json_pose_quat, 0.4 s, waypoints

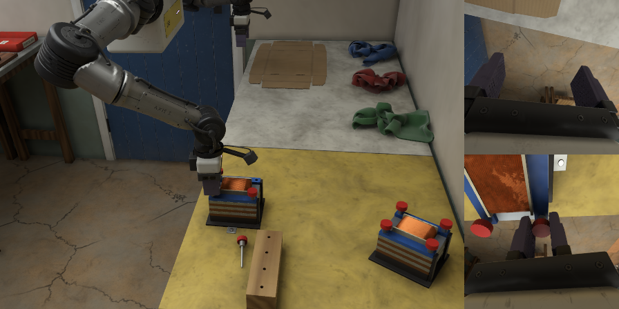R 287 -529 111, 0 0 -100, 10 -99 0, 23. L 262 364 179, 0 0 -100, 0 -100 0, 94. Base. Camera 488 -1437 793, -13 83 -54, 99 13 -4
{"right": {"position": [0.287, -0.529, 0.111], "rotation": [0.000, 0.999, 0.052, 0.001], "gripper": 0.023}, "left": {"position": [0.262, 0.364, 0.179], "rotation": [0.000, 1.000, 0.000, -0.001], "gripper": 0.094}, "base": [0.000, 0.000, 0.000]}

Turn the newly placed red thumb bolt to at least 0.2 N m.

{"right": {"rotation": [0.000, 0.939, -0.344, 0.001], "gripper": 0.000}}
